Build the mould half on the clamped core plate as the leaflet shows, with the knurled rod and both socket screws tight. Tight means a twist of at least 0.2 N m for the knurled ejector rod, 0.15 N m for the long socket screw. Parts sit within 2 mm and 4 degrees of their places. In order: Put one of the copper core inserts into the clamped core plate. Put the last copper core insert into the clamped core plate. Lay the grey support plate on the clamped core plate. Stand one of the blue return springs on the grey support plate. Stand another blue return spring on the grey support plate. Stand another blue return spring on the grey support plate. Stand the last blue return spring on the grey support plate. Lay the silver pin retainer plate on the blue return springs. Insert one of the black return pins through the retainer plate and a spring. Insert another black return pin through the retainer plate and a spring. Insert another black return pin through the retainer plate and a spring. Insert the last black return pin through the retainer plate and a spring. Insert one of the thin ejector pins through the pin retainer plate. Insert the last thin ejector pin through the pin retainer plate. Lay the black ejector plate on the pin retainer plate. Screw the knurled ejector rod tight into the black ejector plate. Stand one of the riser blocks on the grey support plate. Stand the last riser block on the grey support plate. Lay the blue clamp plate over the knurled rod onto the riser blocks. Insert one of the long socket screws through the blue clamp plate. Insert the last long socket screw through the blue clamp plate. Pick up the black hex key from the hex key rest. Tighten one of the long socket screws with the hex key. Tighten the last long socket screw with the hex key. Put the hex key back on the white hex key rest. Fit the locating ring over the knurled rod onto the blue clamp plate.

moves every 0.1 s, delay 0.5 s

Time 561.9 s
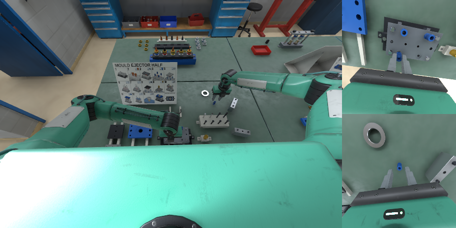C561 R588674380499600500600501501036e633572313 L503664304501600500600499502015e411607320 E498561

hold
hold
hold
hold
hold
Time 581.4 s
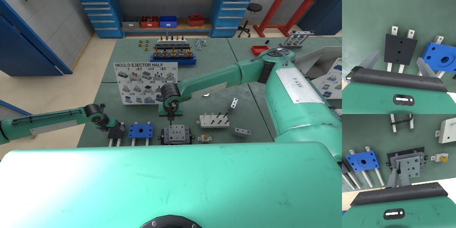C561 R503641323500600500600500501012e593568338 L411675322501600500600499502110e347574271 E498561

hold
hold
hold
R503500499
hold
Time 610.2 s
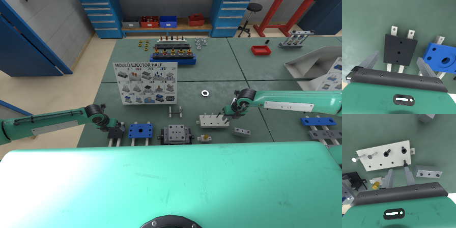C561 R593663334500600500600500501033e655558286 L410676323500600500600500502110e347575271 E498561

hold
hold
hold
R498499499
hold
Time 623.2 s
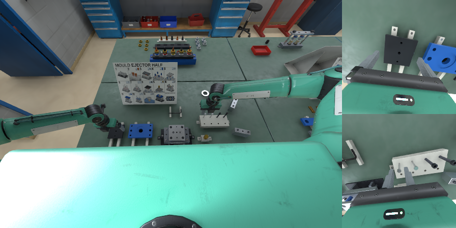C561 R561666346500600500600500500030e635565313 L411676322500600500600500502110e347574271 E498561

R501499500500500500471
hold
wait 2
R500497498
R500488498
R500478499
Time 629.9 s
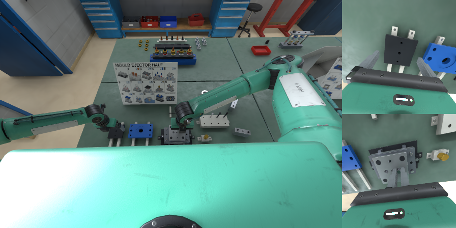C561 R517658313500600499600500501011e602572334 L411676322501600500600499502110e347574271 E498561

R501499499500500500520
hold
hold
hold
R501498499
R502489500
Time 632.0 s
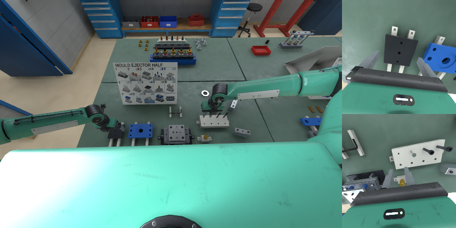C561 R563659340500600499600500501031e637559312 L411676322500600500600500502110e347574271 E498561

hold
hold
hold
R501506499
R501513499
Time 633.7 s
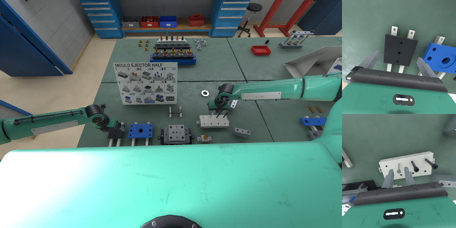C561 R573667347500600500600500501031e641562307 L411676322500600500600500502110e347574271 E498561

R500498499
R500489499
R500479498
R498471498
R492468495e502485499
R475472486e493489509
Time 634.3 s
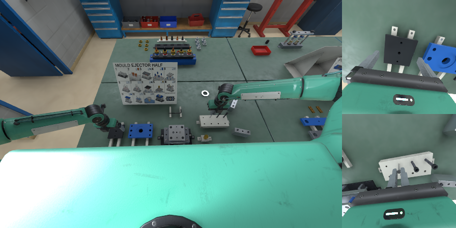C561 R573667347501600500600499501011e641561308 L411676322500600500600500502110e347574271 E498561

R457478478e483494520
R448481474e474496528
R446481473e468497531
R446481473e466498531
R447481472e460498532
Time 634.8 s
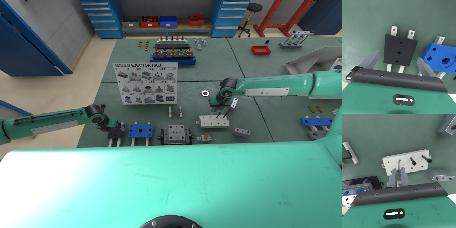C561 R571655346501600500600499501011e643556306 L410676322500600500600500502110e347574271 E498561

R448481472e456498531
R447481473e452499530
R448481473e448497527
R450483474
R458491477
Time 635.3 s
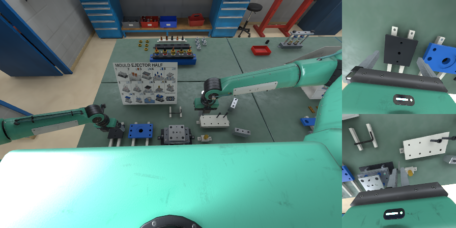C561 R544645333501600500600499501011e629554320 L411676322500600500600500502110e347574271 E498561

R470501483
R485509491
R497513497
R502510498
R502504499
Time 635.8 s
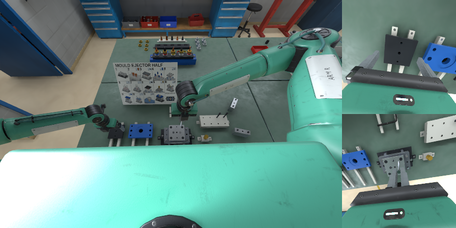C561 R515635319501600500600499501011e602552336 L411676322500600500600500502110e348575271 E498561

hold
hold
hold
hold
hold
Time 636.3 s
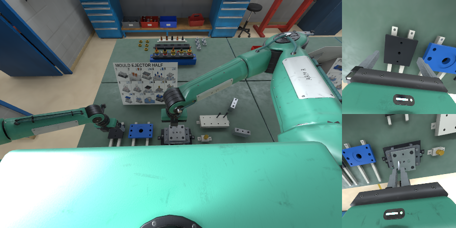C561 R507639314501600500600499501011e592557339 L411676322500600500600500502110e348575272 E498561

hold
hold
R502499499
hold
hold
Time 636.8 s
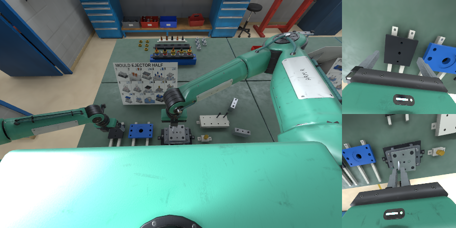C561 R507639315501600500600499501011e592557339 L411676322500600500600500502110e348575271 E498561

hold
R501500497
R501500495
R501501494
R501502494499500500500
R501503496
R501504498500500500500
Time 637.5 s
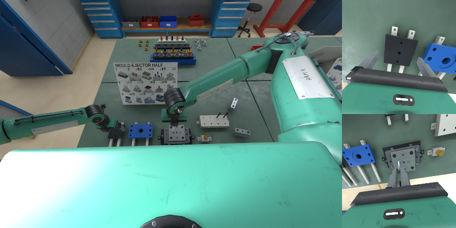C561 R507639315501600500600499501011e592557339 L411676322501600500600499502110e348575271 E498561

R501504499
R501503499
R501502499
R501502499
R501503499
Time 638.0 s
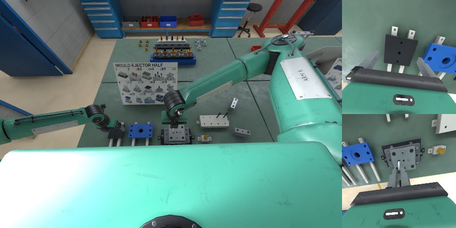C561 R507641313501600499600499501011e591558339 L411676322501600500600499502110e348575272 E498561

R501503499
R502504499
R502505499
R501505499
R501505499
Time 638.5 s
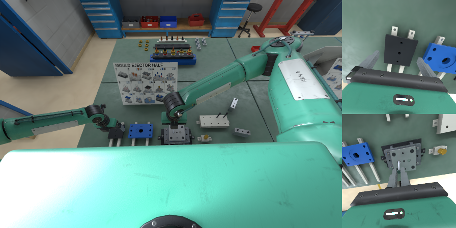C561 R507643313501600500600499501011e591560339 L411676322501600500600499502110e348575272 E498561

R501505499
R501505499
R501505499
R501505498
R501505498
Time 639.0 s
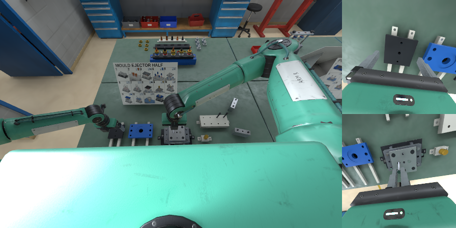C561 R507645313501600499600499501011e591562339 L411676322501600500600499502110e348575271 E498561

R501505499
R501505499
R501504499
R501504499
R501505499
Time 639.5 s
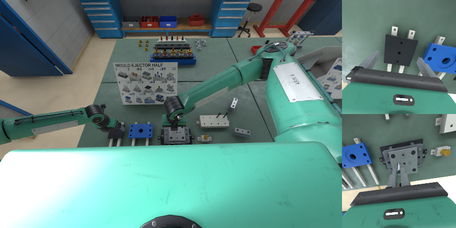C561 R507649313501600500600499501011e591564339 L411676322501600500600499502110e348575272 E498561

R501505499
R501505499
R501505499
R501505499
R501505499
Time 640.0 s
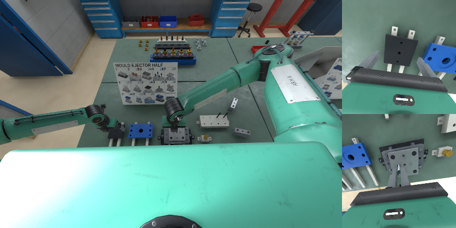C561 R507652313501600500600499501011e590566339 L411676322501600500600499502110e348575271 E498561

R501505499e497499501
R501505499e497499501
R501504499e500502500
R501505499e500505499
R501505499
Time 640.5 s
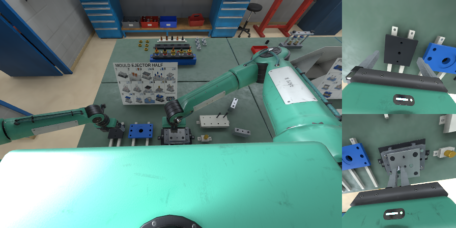C561 R507655313501600500600499501011e590568339 L411676322501600500600499502110e348575271 E498561

R501505499
R501505499
R501505499
hold
hold
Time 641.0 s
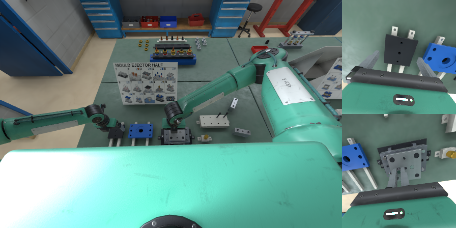C561 R507658313501600500600499501011e589569339 L411676322501600500600499502110e348575271 E498561

hold
L501506500
L501514501501501501500
L501516501
L501513501
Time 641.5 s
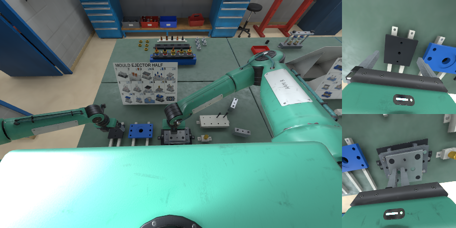C561 R507660313501600500600499501011e589571338 L411676322501600500600499502110e348575271 E498561

L501508499
L501503499500500500500
hold
hold
hold
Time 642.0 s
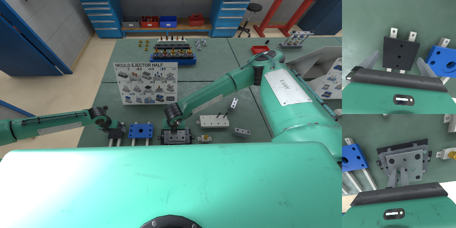C561 R507660313501600500600499501011e589571338 L411682323500600500600500501110e349577273 E498561

R501500499500500500534 L501499499500500500460
L501499499500500500460
L501499499500500500460
L501499499500500500490
L501499499500500500490
L501499499500500500490
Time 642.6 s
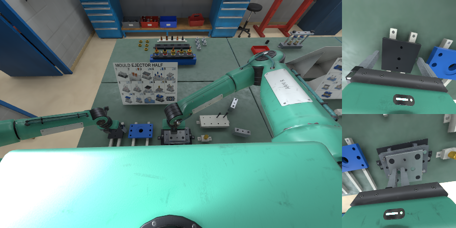C561 R507660313501600500600499501011e589571338 L411684323500600500600500501110e349578274 E498561

R503493499500499500500 L501493499
R506483499500498500500 L503482499
R521484498500492500500 L517475499
R545495497501482501500 L538474497e508502519
R563504496500475501500 L555477497
R568507497500473501500 L562479497
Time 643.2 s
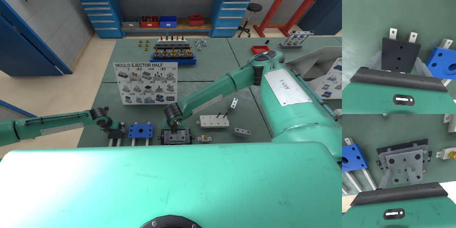C561 R507660313501600499600499501045e589571338 L411684323500600500600500501094e349578274 E498561

R567507497500472501500e564491466 L562481497
R564507496500472500500e572505453 L560482497
R557510495500476500500e564515447 L559482497
R547514496501481500500e549516451 L559482496
R531517497501487500500e528513468 L559482496
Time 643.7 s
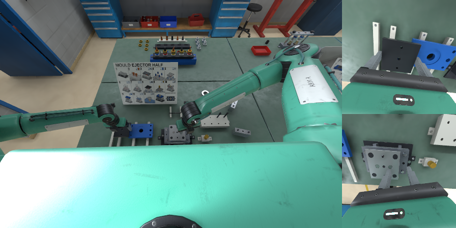C561 R528657312500600500595500530045e606563334 L428673322500600500600500501094e352579280 E498561

R514518499500494499500e509512488 L559482497500501501500
R502514500e498509501 L558483498
R499507500 L559482499501500499500
L558482497e556507530
L558482496e557505527
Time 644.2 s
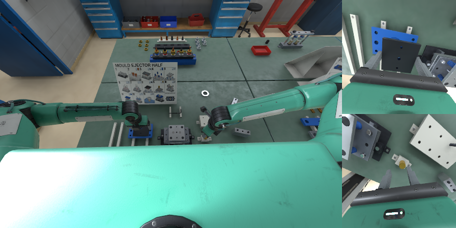C561 R558663310499600500573501568045e639565309 L461665321500600500600500502094e369590301 E498561

L552484497e553504520
R499499499 L544486498e546502515
L531493498e533501509
R498499499 L515502498
L504505499
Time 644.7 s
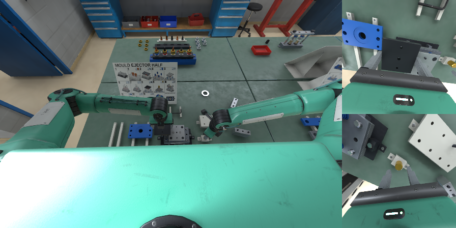C561 R560668310500600500571500570045e641569305 L494656319500600500600500501094e398597320 E498561

L499503499
hold
L499498499
hold
hold
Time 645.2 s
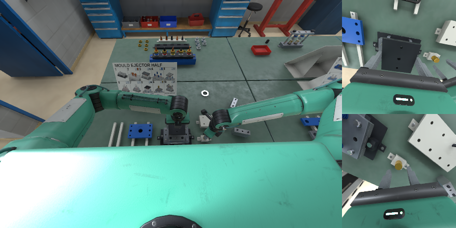C561 R559668310500600500571500570045e640569306 L512654318500600500600500501094e419599327 E498561

hold
hold
hold
R497499498 L497497498
hold
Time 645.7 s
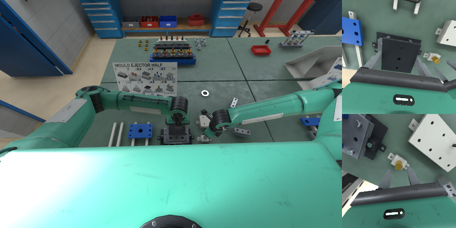C561 R559668310500600500571500570045e640569306 L512656318500600500600500501094e419600326 E498561

hold
R498499499 L499497499500500501500
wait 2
L499497497
L499497494
L499497493500500499500
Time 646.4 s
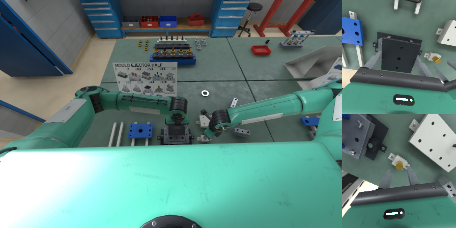C561 R559668310500600500571500570045e640569306 L512656318500600500600500501094e419600326 E498561

L499497493
L499498493
L499498493
L500497493
L500497493
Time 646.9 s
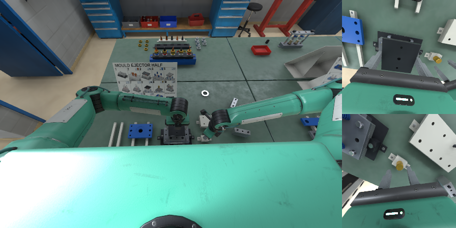C561 R558668310500600500571500570045e640569306 L512656317500600500600500501094e419600326 E498561

L499498493
L499498494500500499500
L499500497
L499502498
L499503499
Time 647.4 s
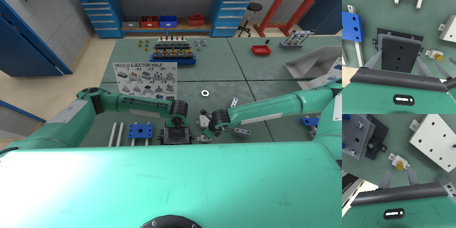C561 R558668310500600500571500570045e640569306 L512656314500600500600500501094e419601325 E498561

L499502499
L499502499
L499502498
L499502498
L499500499
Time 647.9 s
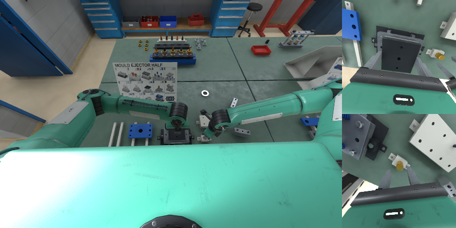C561 R558668310500600500571500570045e640569306 L512658312501600500600499501094e419603325 E498561

hold
hold
R500509500
R501519500
R501522499
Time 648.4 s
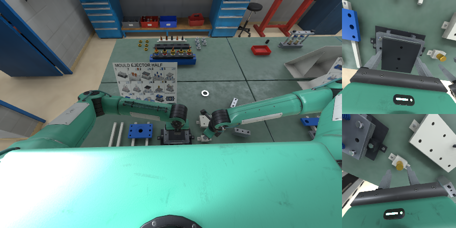C561 R558668310500600500571500570045e640569306 L512660312501600500600499501094e419604324 E498561

R500518499
R499511499
R499504499
R499501499
hold
R499499499
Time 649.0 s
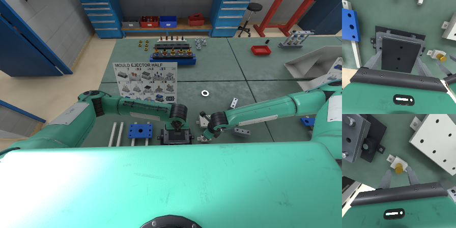C561 R559675310500600500571500570045e638573307 L512660312501600500600499501094e419604324 E498561

hold
L499497499
hold
hold
hold
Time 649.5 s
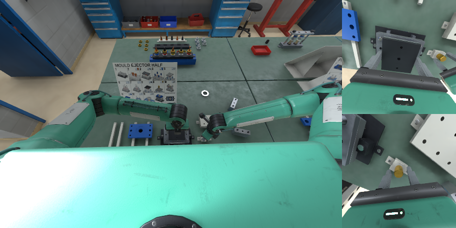C561 R559678310500600500571500570045e638575307 L512660312501600500600499501094e419604324 E498561

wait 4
R499499499501500500472 L499497499500500500516
L499499499
hold
hold
hold
R499493499 L499494499
R499482499500500500490 L499484498
R498468499500499500500 L487483500501509500500
R496456499 L468489503500522500500
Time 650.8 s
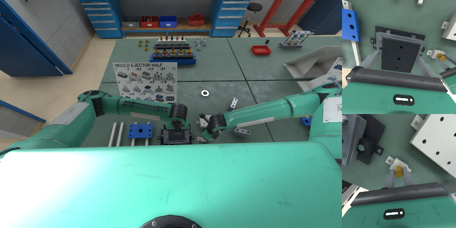C561 R559678311500600501571500570024e638575307 L512660313501600500600499501110e419604324 E498561

R481455499500494500500 L454495506500530500500
R459461500500487500500 L448499506500534500500
R444467501500483499500e452489548 L447502507500535500500e450471490
R439470501500481499500e442489550 L447502508499536501500
R440472500500481500500e440488543 L449502507500536501500
